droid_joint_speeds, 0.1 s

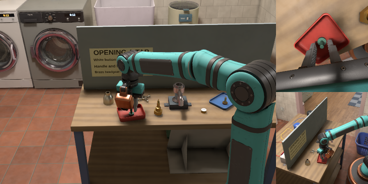R joints -15 -1 108 0 72 -124, 617 151 888, 0 0 -100, -66 -75 0, 28. Camera -412 582 1646, 78 -35 -52, -42 -91 -2

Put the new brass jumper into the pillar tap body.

[0.10, -0.09, -0.19, 0.00, 0.28, -0.06, 0.75]
